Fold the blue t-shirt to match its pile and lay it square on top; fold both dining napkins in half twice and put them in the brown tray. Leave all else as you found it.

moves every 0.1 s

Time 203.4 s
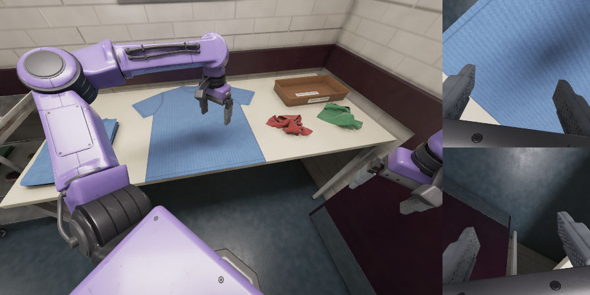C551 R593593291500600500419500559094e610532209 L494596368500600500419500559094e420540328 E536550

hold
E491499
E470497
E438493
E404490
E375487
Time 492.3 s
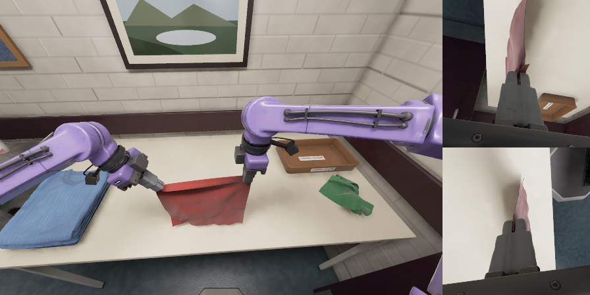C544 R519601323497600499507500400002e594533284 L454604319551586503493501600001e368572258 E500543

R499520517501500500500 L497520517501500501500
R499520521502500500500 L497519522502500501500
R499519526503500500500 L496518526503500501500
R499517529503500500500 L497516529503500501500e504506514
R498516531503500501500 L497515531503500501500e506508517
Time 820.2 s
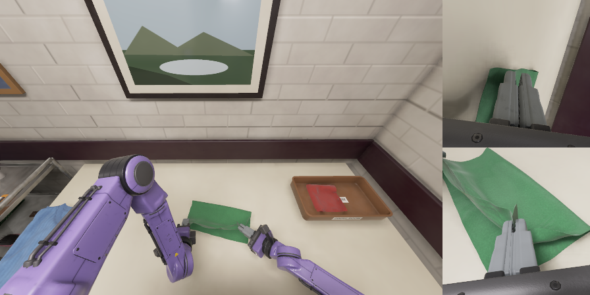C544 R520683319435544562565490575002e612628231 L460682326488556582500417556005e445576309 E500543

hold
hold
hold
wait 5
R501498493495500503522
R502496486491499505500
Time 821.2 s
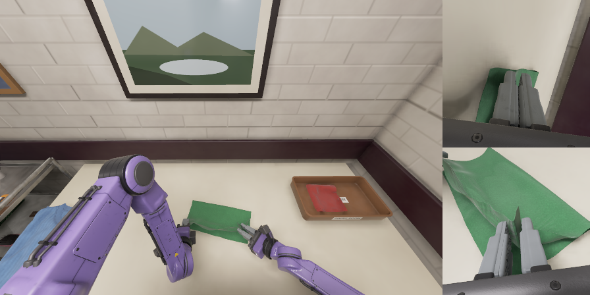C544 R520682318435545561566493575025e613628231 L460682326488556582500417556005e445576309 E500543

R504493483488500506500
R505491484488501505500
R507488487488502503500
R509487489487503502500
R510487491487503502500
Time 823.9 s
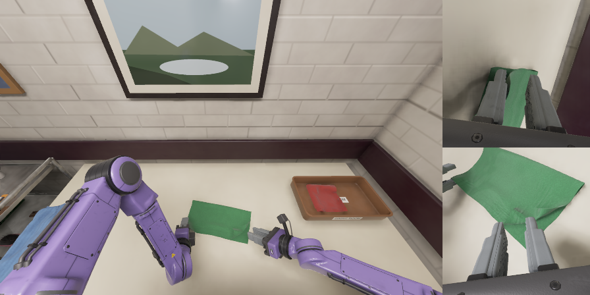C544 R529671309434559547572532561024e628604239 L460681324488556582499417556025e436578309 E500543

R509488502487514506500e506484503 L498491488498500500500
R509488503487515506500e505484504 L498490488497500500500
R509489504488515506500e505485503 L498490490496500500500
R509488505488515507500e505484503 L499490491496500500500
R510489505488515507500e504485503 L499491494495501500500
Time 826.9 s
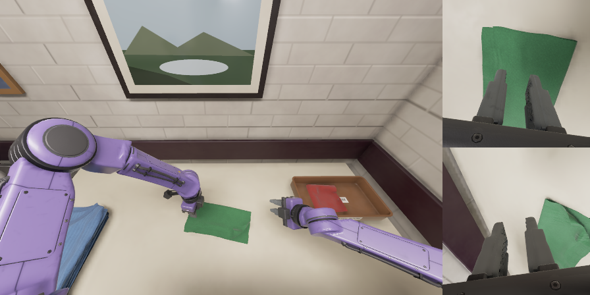C544 R551652329468573560501564423024e632588246 L471669330500600500521500598025e427548302 E500543

hold
hold
hold
L500500501
L501500503 B498500500
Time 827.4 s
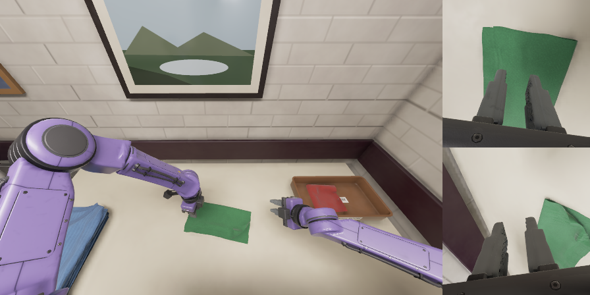C544 R551652329468573560501564423024e632588246 L471669330500600500521500598025e427548302 E500543

L500500506 B494500500
L500500509 B490500500
L499499511 B488500500
L500499511 B488500500
L500500511 B489500500
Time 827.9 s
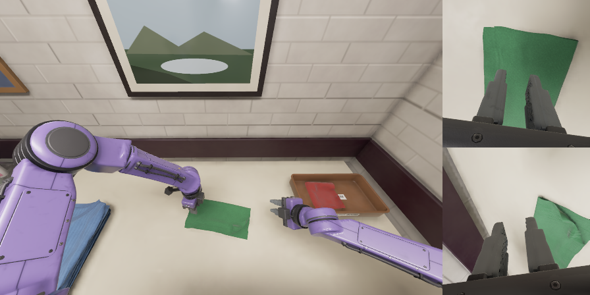C544 R551652329468573560501564423024e632588246 L471669334500600500521500598025e426550303 E500543

R500500501 L500500509 B492500500
L500500506
hold
L500501503 B499500500
L500501503 B498500500
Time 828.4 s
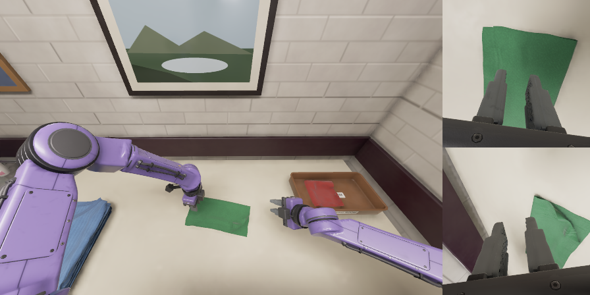C544 R551652329468573560501564423024e632588246 L471669337500600500521500598025e426551303 E500543

L500500502 B497500500
L500499503 B496500500
L500500505 B495500500
L500500507 B494500500
L500500507 B493500500
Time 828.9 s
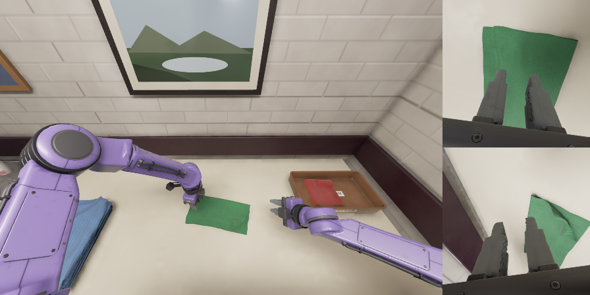C544 R551652329468573560501564423024e632588246 L471669339500600500521500598025e426553304 E500543

L500500508 B492500501
L500499508 B492500501
L500499509 B492500500
L500500510 B491500500
L500500511 B490500500
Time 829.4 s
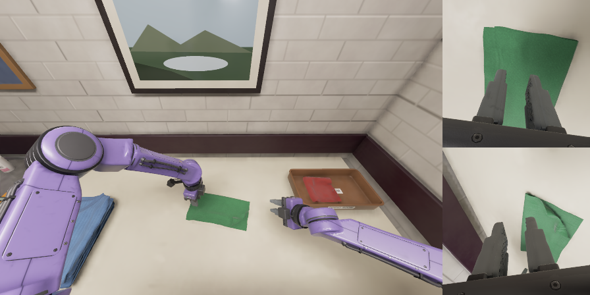C544 R551652329468573560502564423024e632588246 L471669343500600500521500598025e426555305 E500543

L500500511 B489500500
L500499511 B489500500
L500500512 B489500500
L500500512 B489500500
L500500513 B489500500
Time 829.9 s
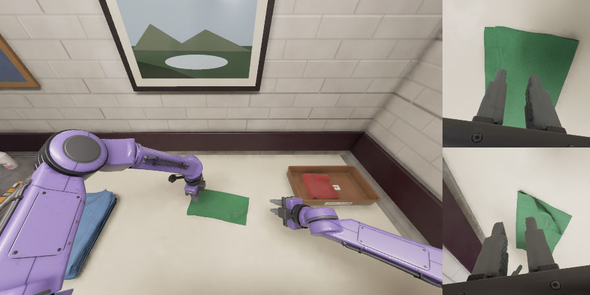C544 R551652329468573560501564423024e632588246 L471669348500600500521500598025e427557305 E500543

L500500512 B489500500
L500500512 B489500500
L500500512 B489500500
L500500512 B489500500
L500500511 B490500500
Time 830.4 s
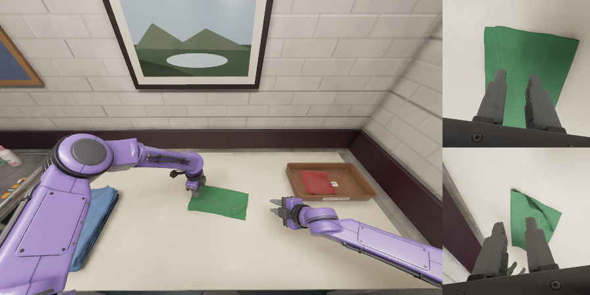C544 R551652329468573560501564423024e632588246 L471669354500600500521500598025e428560307 E500543

L499500511 B490500500
L500500511 B491500501
L500500510 B491500501
L500500509 B492500500
L500500509 B492500500
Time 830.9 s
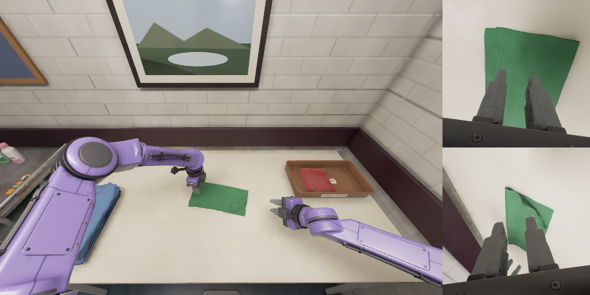C544 R551652329468573560502564423024e632588246 L471669359500600500521500598025e429563307 E500543

L500500508 B493500500
L500500507 B494500500
L499500505 B495500500
L500500505 B496500500
L500500504 B496500500
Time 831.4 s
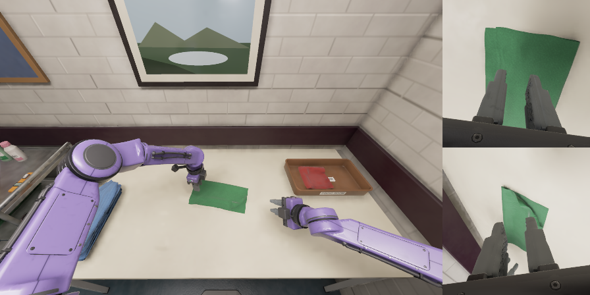C544 R551652329468573560501564423024e632588246 L471669362500600500521500598025e430565308 E500543

L500500503
hold
hold
L500500501
hold
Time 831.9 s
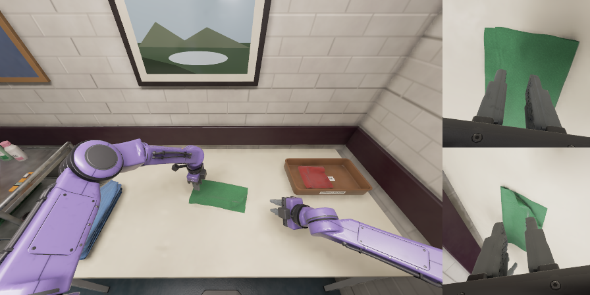C544 R551652329468573560501564423024e632588246 L471669363500600500521500598025e430566308 E500543

hold
hold
hold
hold
hold
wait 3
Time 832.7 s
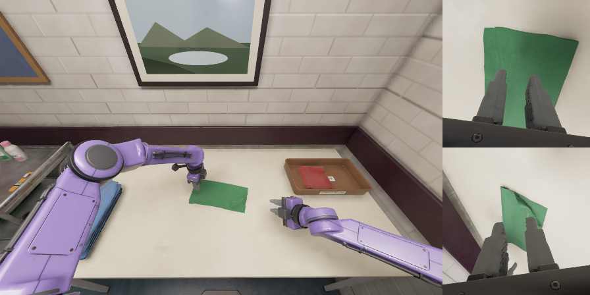C544 R551652329468573560501564423024e632588246 L471669363500600500521500598025e430566308 E500543

hold
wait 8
R494500499501500500524 L502507502500500500540
R488500498 L504513504500499500540
R483501497502500500500 L505519505500499500540
R482501498502500500500 L505519506500499500517
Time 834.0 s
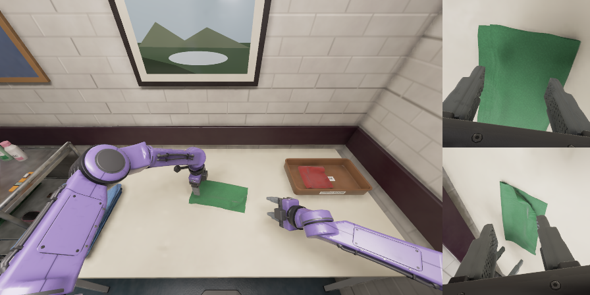C544 R547652329468572562502565424048e631591248 L472674364500600500521500598080e432569309 E500543

R482501497502501500500 L504520505
R481501497502501500500 L504519504
R481502496503500500500 L503519503
R480502497503500500500 L502519503
R480502497503500500500 L502518503
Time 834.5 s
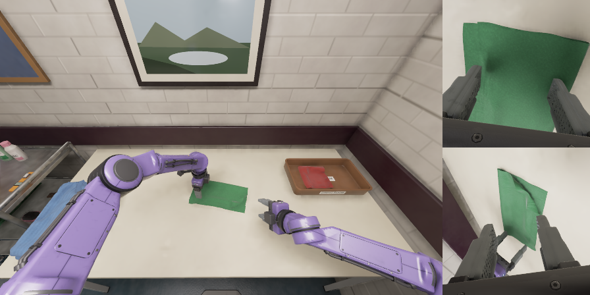C544 R538653327469570565501568427048e628599251 L474683366500600499520501598080e437578309 E500543

R480501496503500501500 L501518503
R480501496e490522504 L501517501
R481501496502500500500 L500516500
R487501497 L500510500
R494500498501500500500 L500505500
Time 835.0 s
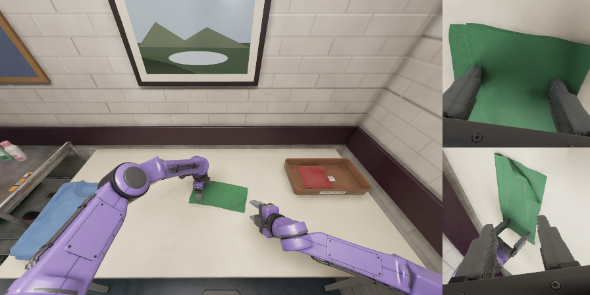C544 R531654326469568567501570429048e624609254 L474689367500600500520500598080e439585309 E500543

hold
hold
hold
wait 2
Le495507500
Le490510499
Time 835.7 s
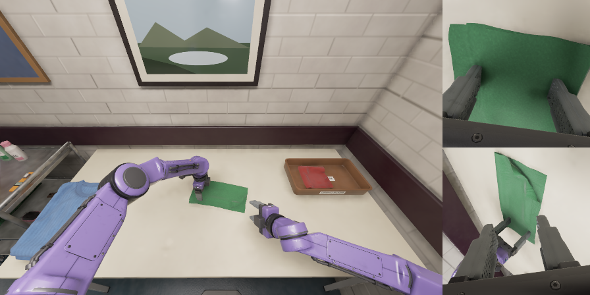C544 R530654326468567567501571429048e624609254 L474689367500600500520500598080e439585309 E500543

Le488512498
L499503499500499500500e487512497
L493502493500494500500e483503499
R500501500 L486502485500487500500e477491500
L480502478500482500500e474481500
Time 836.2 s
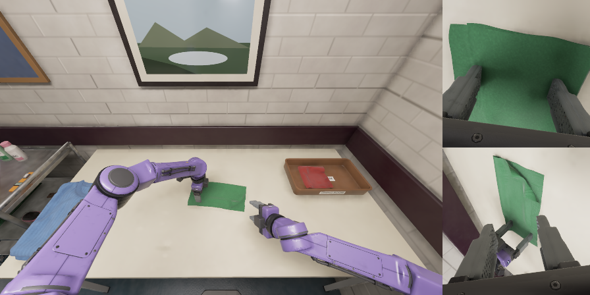C544 R530654326468567567501571429048e623609254 L471689364500600500510500599080e431587308 E500543

L479502475500479500500e476481500
L482502474500479500500e480481499
L486502473500479500500e483481498
L489502472500480500500e487482499
L492502471500480500500e490483498
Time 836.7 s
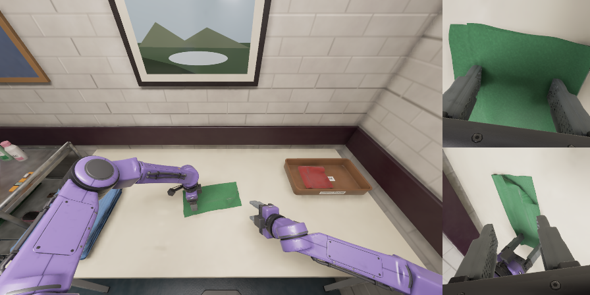C544 R531654326468567567501571429048e624609254 L465689353500600500481500598080e422578308 E500543

L494502471500479500500
L495502470500479500500
L496502470500479500500
L497502469500480501500
L498502469499480501500
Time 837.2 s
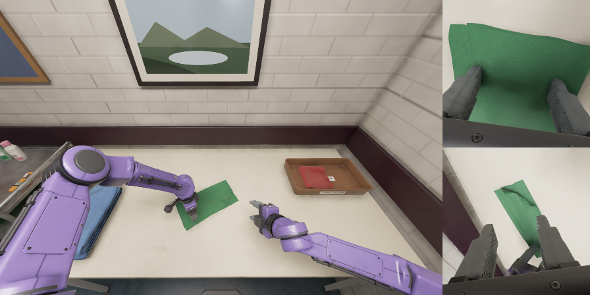C544 R531653326468567567501571429048e624609254 L463689339500600500448500585080e421569307 E500543

L500502469499480500500e508485500
L502502469500479500500e511485500
L505502469500479500500
L508502468500480501500
L510502468500480501500
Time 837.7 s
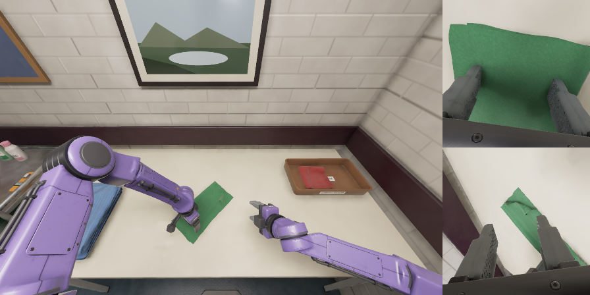C544 R531654326468567567501571429048e624609254 L465689325500600500423500564080e428562307 E500543

L512502468500480500500
L512502469499480500500e535488498
L513502469499481500500e539488496
L513502469500483501500e538490495
L515502469500484501500e538493494
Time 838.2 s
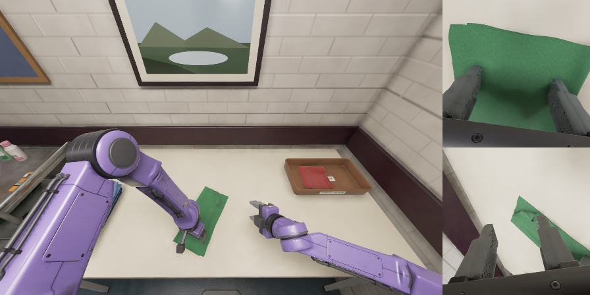C544 R531654326468567567501571429048e624609254 L471689312500600500408500539080e444555306 E500543

L516502470500484500500e534495493
L516502470499485500500e527498494
L515502470499485500500e516502497
L515502470499486500500e502507502
L515502469500488500500e498509504
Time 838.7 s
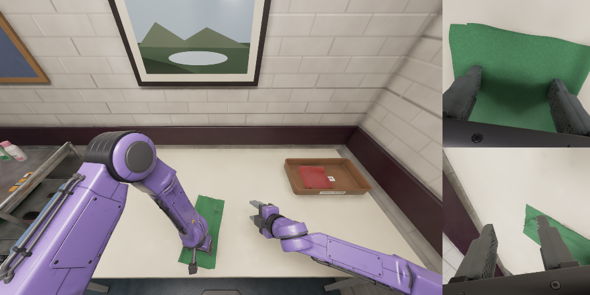C544 R530654326468567567501571429048e624609254 L478689298500600500401500516080e453554304 E500543

L514502469500489500500e498511504
L514502469500490500500
L513502468500490500500
L513502469500491500500e500515504
L509502476499493500500e498513504
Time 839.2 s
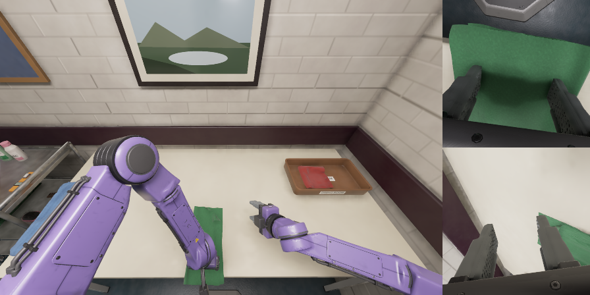C544 R530654326468567567501571429048e624609254 L483689286500600501400500502080e453558305 E500543

Le497508503
hold
hold
hold
hold
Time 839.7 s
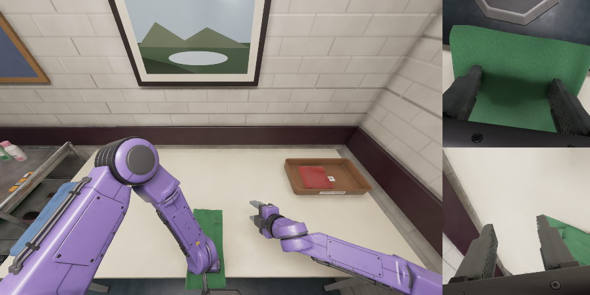C544 R531654326468567567501571429048e624609254 L485689283500600500400500499080e453560306 E500543

hold
hold
L499480500500501500500
L497459502500503500500
L490446509500508500500
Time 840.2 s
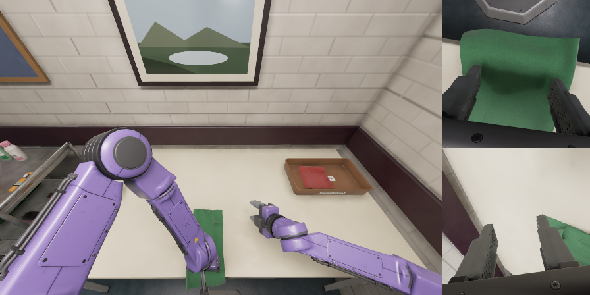C544 R531654326468567567501571429048e624609253 L484683283500600500400500501080e451553303 E500543

L481449514500513501500e470446480
L471455522500515501500
L465460527500515500500
L461463530500515500500
L460465529500515500500e429484477
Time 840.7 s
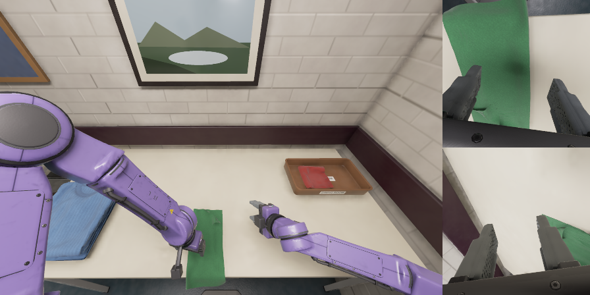C544 R531653326468567567501571429048e624609253 L470660295500600501403500524080e431533294 E500543

L460465529499515501500
L460465528499515501500
L460465529499515501500
L461465529500515500500e445504464
L460466530500515500500e451508465
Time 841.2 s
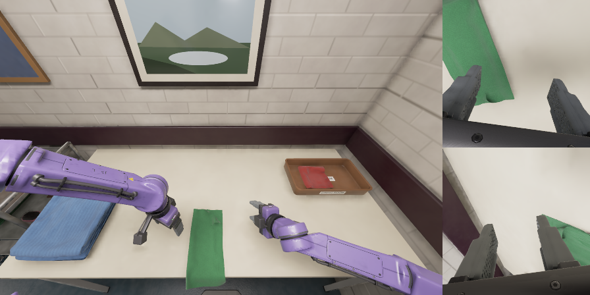C544 R531654326468567567501571429048e624609254 L454646307500600500410500544080e401531280 E500543

L459467531500515501500e458510467
L458469532500514501500e467511471
L458470532500514501500e472512475
L458471532500514501500e477512480
L459474531500514501500
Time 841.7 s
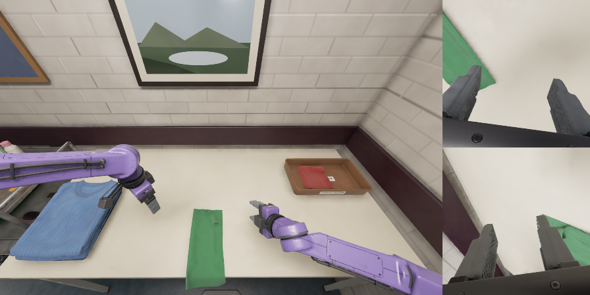C544 R531654326468567567501571429048e624609254 L433630323500600500424500565080e385537267 E500543

L471483521
L486492510500505501500
hold
hold
hold
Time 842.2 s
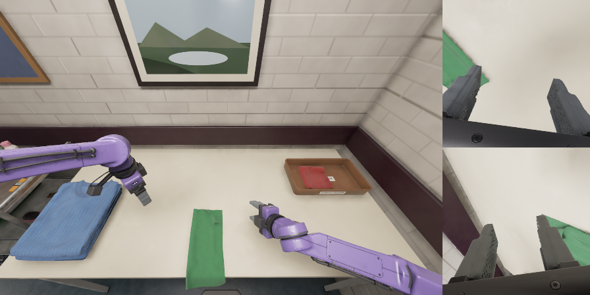C544 R531654326468567567501571429048e624609254 L428627327500600500429500570080e382539265 E500543

R486502491501500500500
R471505482503500500500
R461507475504500500500
R461507475504500500500e476531509
R466504480503499501500e483507532
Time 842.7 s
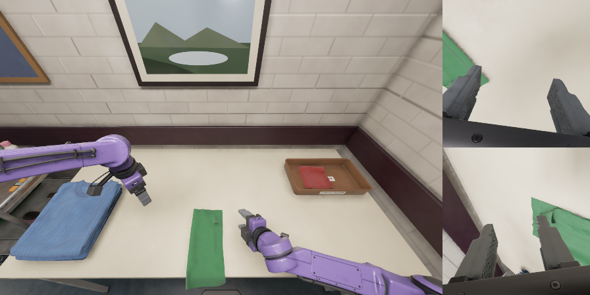C544 R517656317468564570501574432048e617620255 L428627327500600500429500570080e383539265 E500543

R478504487e492478553 L500500500
R491505493501500500500e496462557
R497506496501501499500e494467545
R496505495e490477534
R493503493501500499500e488487526
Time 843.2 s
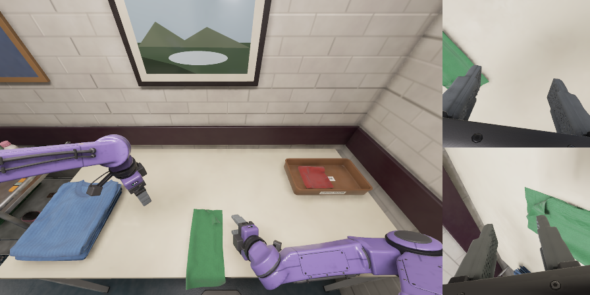C544 R512658313468562572500576435048e612609276 L428627327500600500429500570080e383539265 E500543

R492503493501500500500e487492520
R488505491502500500500e481496522
R479509485504500500500e468502529
R471513478506500500500e455511532
R467516474506500500500e448519526
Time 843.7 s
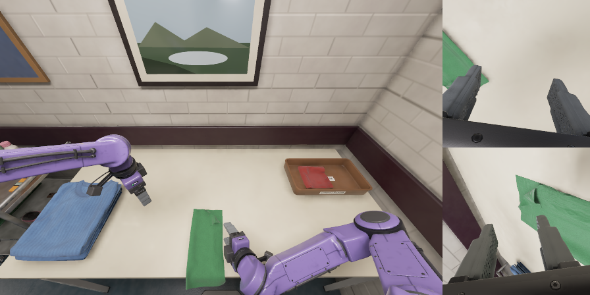C544 R505661308468558575500579439048e600608288 L428627327500600500429500570080e382539265 E500543

R471515477506500500500e454520516
R482509485e471513508
R493504494
hold
hold
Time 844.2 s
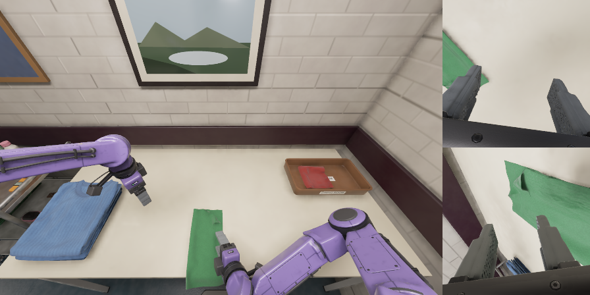C544 R497665302468554578500582443048e588614293 L428627327500600500429500570080e382539265 E500543

hold
B498500500
B489500500
B480500500
B479500500
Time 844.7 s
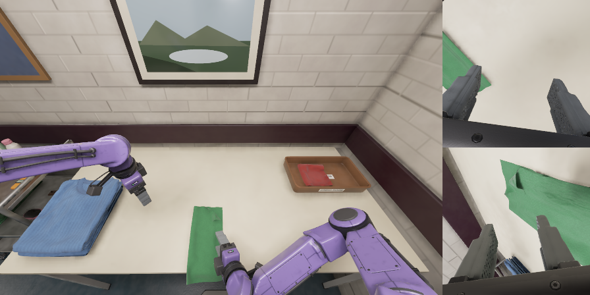C544 R497665302468555577501582442048e589613293 L428627326500600500429500570080e383539265 E500543

hold
hold
hold
hold
hold
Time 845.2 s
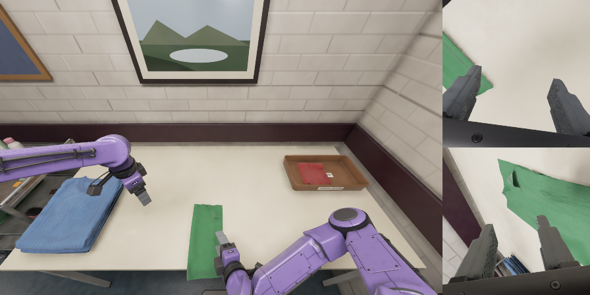C544 R497665301468555577500582442048e589613291 L428628326500600499429500570080e383538263 E500543

hold
hold
hold
hold
hold
